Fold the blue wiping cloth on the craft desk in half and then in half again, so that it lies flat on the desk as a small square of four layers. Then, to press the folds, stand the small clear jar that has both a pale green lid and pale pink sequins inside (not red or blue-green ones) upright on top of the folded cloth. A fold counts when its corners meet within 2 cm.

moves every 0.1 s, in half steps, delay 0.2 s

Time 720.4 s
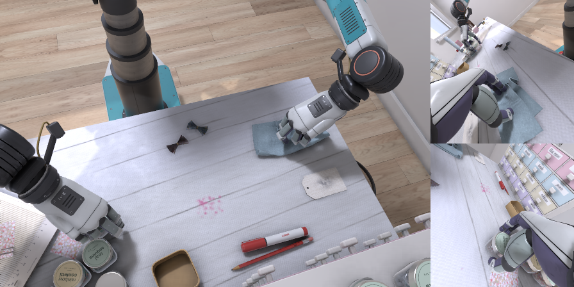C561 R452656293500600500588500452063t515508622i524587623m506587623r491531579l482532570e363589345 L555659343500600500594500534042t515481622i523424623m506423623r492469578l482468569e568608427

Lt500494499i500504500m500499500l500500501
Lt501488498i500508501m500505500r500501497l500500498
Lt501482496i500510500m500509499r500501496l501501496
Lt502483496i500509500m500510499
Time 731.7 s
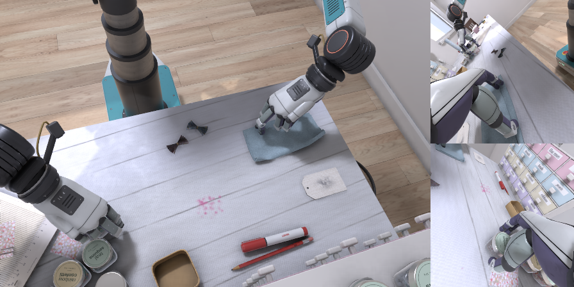C561 R452656293500600500588500452063t515508622i524587623m506587623r491531579l482532570e363589345 L546660352502600495592500539086t515504621i524403621m506404622r491468579l482468570e570607441

Lm500487499
hold
Lt501505500
Lt500503500m500499500
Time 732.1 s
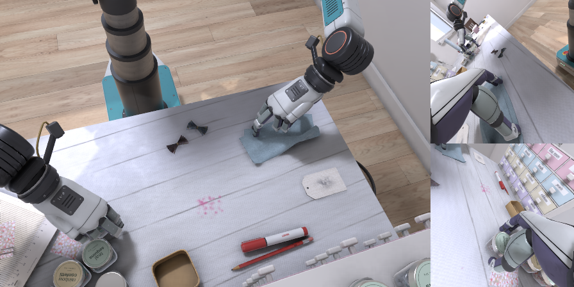C561 R452656293500600500588500452063t515508622i524587623m506587623r491531579l482532570e363589345 L545660352502600495592500539093t515511621i524399620m506392622r491468579l482468570e570608440

Lt500495501i500501500m500504501r500501499
Lt500487502i500504501m500508502r501501497l501500498
Lt500481502i500506502m500512502r501501496l502501496
Lt501477502i500508502m500514502r501501496
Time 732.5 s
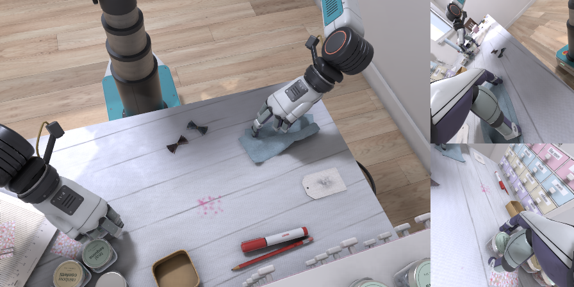C561 R452656293500600500588500452063t515508622i524587623m506587623r491531579l482532570e363589345 L545660352503600495592500539093t515509622i524400620m506391622r491469578l482468570e570608440

Lr500501496l502501496
Li500504501m500509501r500501496l501501496
Lt501490499i500504501m500508500r500501496
Lt501495499m500505499r500501496l501501496
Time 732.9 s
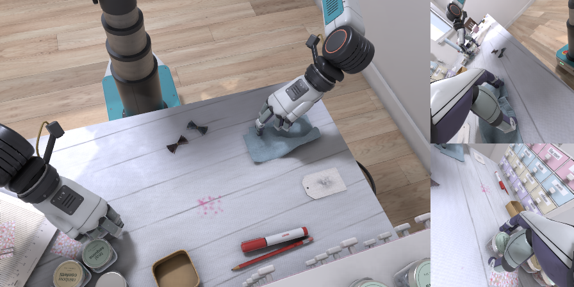C561 R452656293500600500588500452063t515508622i524587623m506587623r491531579l482532570e363589345 L546659352503600495592499539075t514495623i524408622m506402624r492470574l484469565e570607440

Lt501498499i500501500r500501496l501500497
Lr500501496l500499499
Li500501500m500502500r500500498
R500488500 L499498503t501500500i500501500
R500468500 L499480503t501503500i501500500m500501500r499498506l500500506
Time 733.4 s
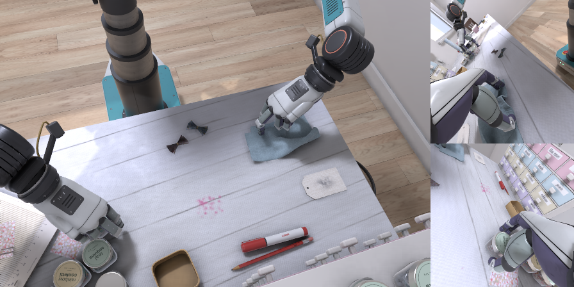C561 R452656293500600500588500452063t515508622i524587623m506587623r491531579l482532570e363589345 L545659352503600495592499539069t514492622i524410623m506406623r492471569l484470560e570607440

R501454502 L503464501t501499500i500503500m500504500r499498509l499498510
R503450503 L507456502500496500500t500495500i500506500m500507500
R518458513500504500500t500504500i500496500m500496500 L511464502499486503500t500491500i500510500m500510500
R537470524500508500500t500507500i500493500m500493500 L515478501497476503500t500491500i500511500m500511500
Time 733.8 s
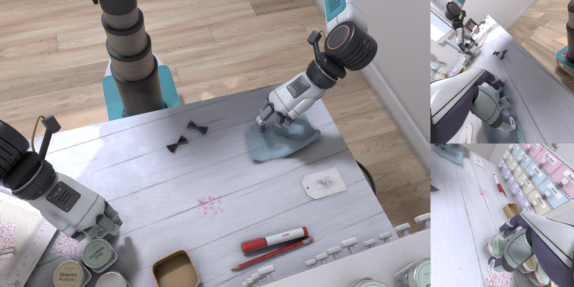C561 R452649294500600500588500452063t515508622i524587623m506587623r491531579l482532570e361586345 L546654352503600495592499539068t515493622i524412623m506408623r491469576l483469567e571605441

R557482538499510498500t500510500i500490500m500490500 L518488502497468503500t500493500i500511500m500511500l500500501
R571492546497512497500t500510500i500489500m500489500 L522490500498466505500t500495500i500506500m500512500r500500499
R575498551497514497500i500491500m500495500e543508484 L523490500498466505500t500496500i500505500m500505500
R578498552497514497500t499505500i500496500m500495500 L522492500497464503500t500495500i500503500m500505500
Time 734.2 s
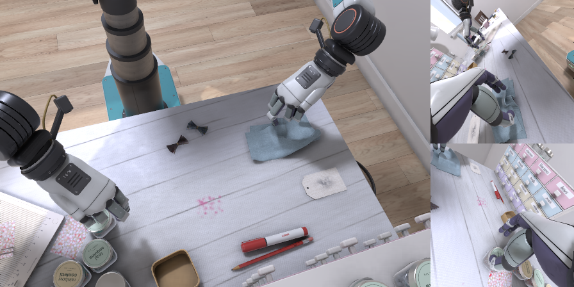C561 R460643298501600499585499448051t515514622i524581623m506581623r491531579l482532570e364585343 L549650352502600494584502554047t515484622i524423623m506420623r491469579l482467570e573602445

R578498552497514497500t499504500i500497500m500496500 L522492502497464503500t500505500i500501500m501500500
R578500552496514495500t500497499i500497499m500497499r500500499l501500500 L522492502497466503500t500497499i499504500m500505499r500501498l501500499
R578500552498514494500t501510497i499491499m500491498r501499496l501499498 L524492501497466503500t499500500i500501500m500501500r500500499l500500501
R578498552499514496500t500502500i500499500m500499500r500500499l500500501e574518491 L524492501495466504500t500498500m500502500l500500501
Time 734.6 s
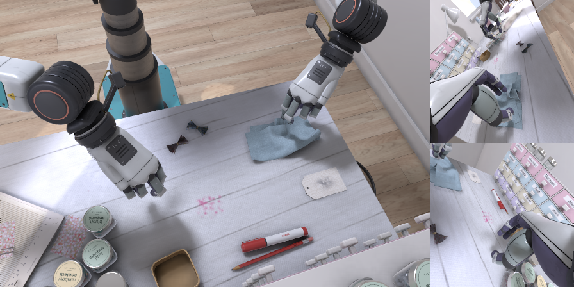C561 R479643311503600496578495438035t515522622i524572623m506572623r491531579l482532570e378590339 L554648352500600493564506576039t515481622i524428623m506427623r491469579l482468570e575596453

R578498552497514497500t500508499i500498500m500497500r500500498l501500500e579516493 L522492502495466504500t500497500
R578498552497514497500t499498501i501504500m500504501r500500501l500501502e582518496 L522492502497464503500t500495499i500502500m500502500l501500500
R576500552497514497500t500498501e584520502 L523492500499464503500t501488497i499506499m500505498r500501496l501500497
R577498550497514497500e586518508 L523492500497466503500t500498500i500499500m500499500r500500499l501500500
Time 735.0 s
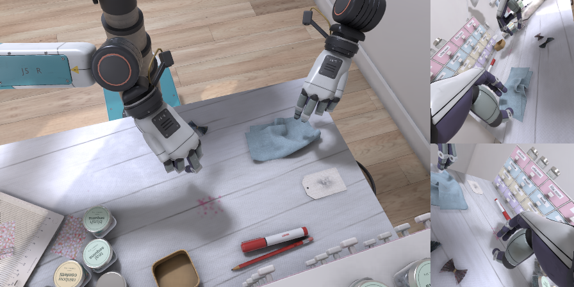C561 R494643320505600494572492431027t515526621i523568623m506569622r491531577l482532570e391593338 L559646352499599490545509589035t515480622i524429623m506429623r491469578l482468570e576591458

R577498550497514497500e589516513 L522492502498466505500t500501501
R572500549497514497500e586514518 L522492502498464505500r500500501l500499502
R561500543497510497500e574512519 L522490500497466503500m500499501
R546498532497508497500e555508515 L518492502497472503500
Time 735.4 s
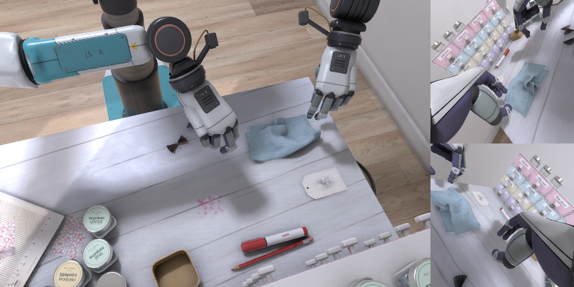C561 R512642331507599491564489424031t515524622i524570622m506571623r491531578l482532571e410597340 L564645352499599488520512597029t515474621i523430623m506430622r491469577l482468569e577586461

R526498518 L511494500499482503500
R509500507 L504498500500492500500
hold
hold
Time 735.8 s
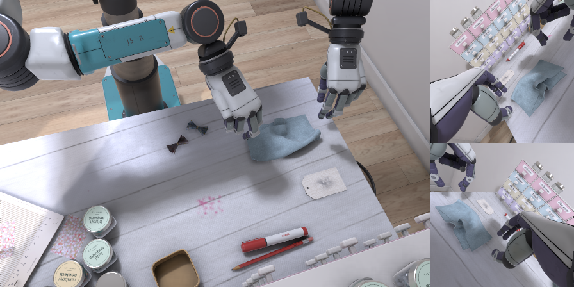C561 R522642338508599489559486420032t515524622i524571622m506571623r491531578l482532571e423599343 L568643352499599486499514599032t515476622i524429623m506429623r491469578l482467570e577583462

R503500501t500499500i500501501 L497500499498500501500
R516506509494498496500t500496500i500505501m500504500 L487508494491504499500t500504500i500497500m500496500
R530516516488494490500t500492500i500508500m500507500 L476516488483508500500t500507500i500493500m500493500
R539520519484492487500t500492500i500508500m500508500 L468522484479510502500t500509500i500492500m500492500
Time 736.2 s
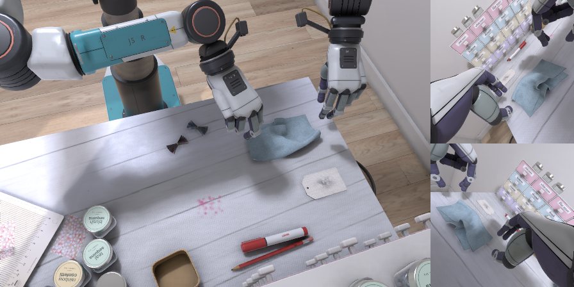C561 R523643339508599489559486420032t515524622i524571623m506571623r491531578l482532571e423599343 L568643352500599486498514599032t515476622i524429623m506429623r491469578l482467570e577583463

R541522518484492487500t500494500 L468522482477512500500m500494500
R540522521484494487500 L469524486477512500500
R538524520484494487500 L474524488481510501500
R527524513489494489500 L482522492489506500500
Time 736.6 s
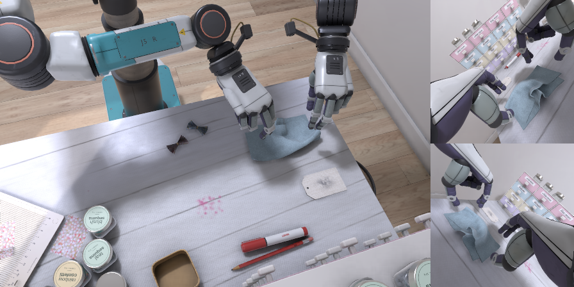C561 R531647342517596479561473425048t515517622i524579623m506579623r491531578l482532571e428603346 L562648348498596471505529596047t515484622i524421623m506421623r491469578l482467570e576588463

R514524508 L492520497496502500500
R504524505497498499500e501524515 L497520499
R501522502e498528516 L500520500
R499514498 L500512500
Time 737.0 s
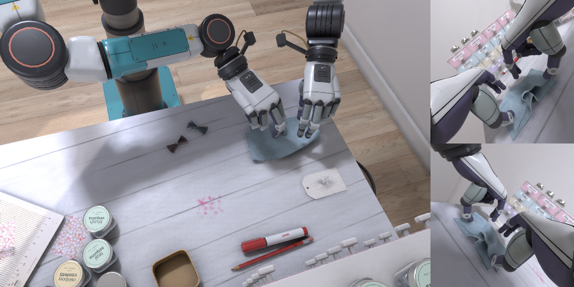C561 R537653345525593473561463430050t515515622i524580623m506580623r491531578l482532571e431610351 L558653346496593463510538592050t515485622i524420623m506420623r491469578l482467570e574595463

hold
hold
hold
R498502501 L500500500
R498504501 L500504500
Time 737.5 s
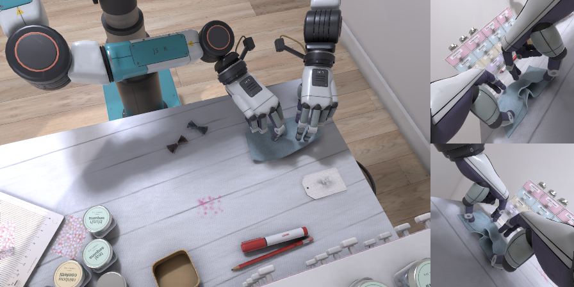C561 R537655345525593472562463431050t515515622i524580623m506580623r491531578l482532571e430612352 L558656346496593463510538592050t515485622i524420623m506420623r491469578l482467570e574596463

R501506502 L500506500
R501506502 L500506500
R500506500 L501508502
R499508498
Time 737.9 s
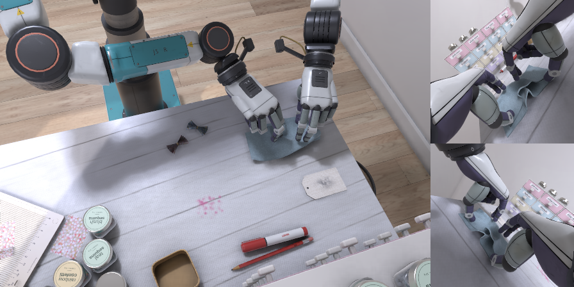C561 R537656345525593472562463431049t515516622i524580623m506580623r491531578l482532571e430612353 L558656346496593463510538592049t515484622i524420623m506420623r491469578l482467570e574596463

R499508498t501498500
L500508500
R499508498t501496501 Lt500503501
L500508500
Rt501495501 Lt500504501
hold
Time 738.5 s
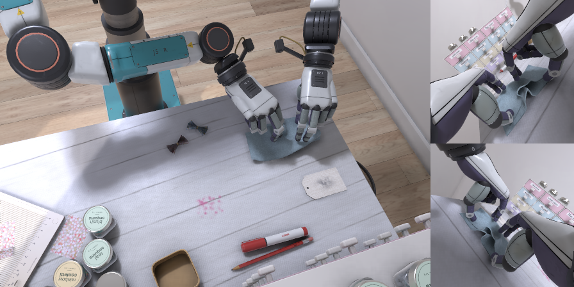C561 R537657345525593472562463431047t515518621i524580623m506580623r491531578l482532571e430613353 L558656346497593463510537592048t515483622i524420623m506420623r491469578l482467570e574597463

Rt501494501 Lt500505501
Rt501494501
Rt501493501
R497506497 Lt501506501
R494506496t502492502
R490506495 Lt501506501
R485506495 Lt501506501
R483508496t498491501 Lt501507501
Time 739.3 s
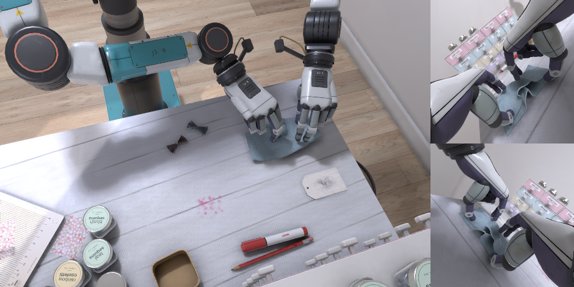C561 R536657345525593472562463431048t518517622i524580623m506580623r491531578l482532571e429613352 L558656346497593463510537592048t515484622i524420623m506420623r491469578l482467570e574597463

R483508494t497490500
R482508492t496490500
R484508491t495490500 Lt501507501
R485508493t494490501
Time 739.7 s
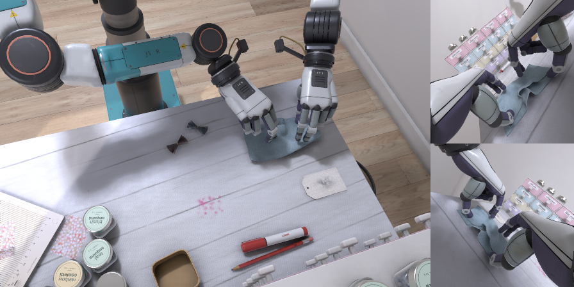C561 R533656344525593472561463430049t518516622i524580623m506580623r491531578l482532571e426613351 L558656346497593463510537592049t515484622i524420623m506420623r491469578l482467570e574597463

R483508494 Lt501508501
R485506493t494491500
R487508494t495492500
R489508494t496493499
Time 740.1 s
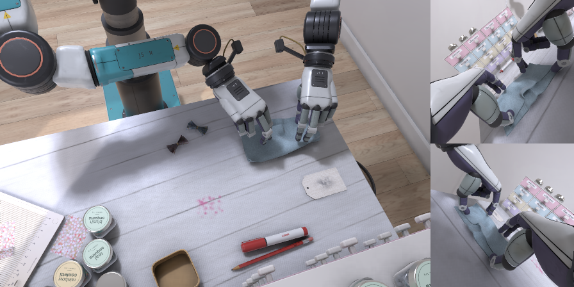C561 R530656343525593472561463430050t516515622i524580623m506580623r491531578l482532571e423613350 L558656346497593463510538592049t515484622i524420623m506420623r491469578l482467570e574597463

R492508497t497494499
Rt497495499
Rt498497499
Rt498498499 Lt501507500
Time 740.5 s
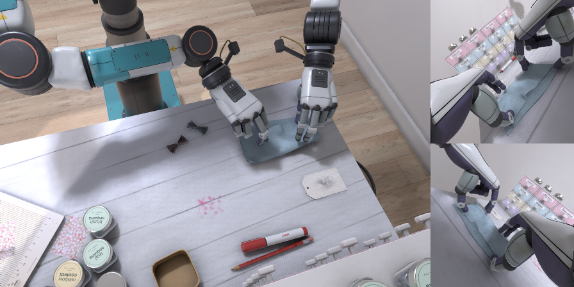C561 R529657342525593472561463430050t515515621i524580623m506580623r491531578l482532571e422614350 L558656346497593463510538592049t515484622i524420623m506420623r491469578l482467570e574597463

hold
hold
Rt498496500 Lt501506500
Lt501505500
Rt499496500 Lt501504500
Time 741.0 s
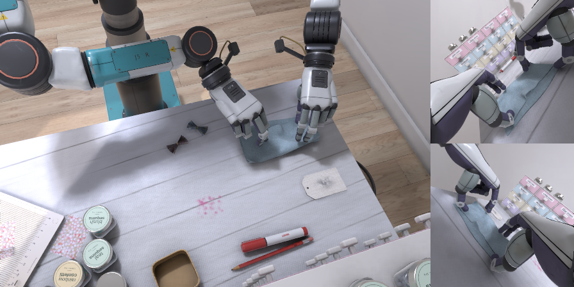C561 R529657342525593472561463430050t514515619i524580623m506580623r491531578l482532571e422614350 L558656346497593463510537592049t515485621i524420623m506420623r491469578l482467570e574597463

Lt501502500
Rt499496500 Lt501501499
hold
Rt499496500 Lt501502500
Rt499496501 Lt501503500
Rt499496501
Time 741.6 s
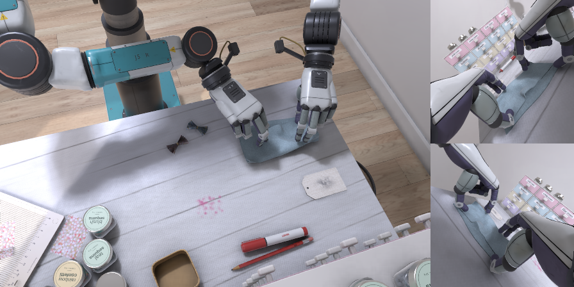C561 R529657342525593472561463430051t514514619i524580623m506580623r491531578l482532571e422614350 L558657346496593463510537592049t516484619i524420623m506420623r491469578l482467570e574597463

Rt499495501
Lt500503501
Rt500495500
hold
Rt500495500
Rt500495500
Rt500494500 Lt500503500
hold
Lt499503500
Rt499494501 Lt499503501
Rt499494501
Rt499493501 Lt499504501
hold
Rt498492500
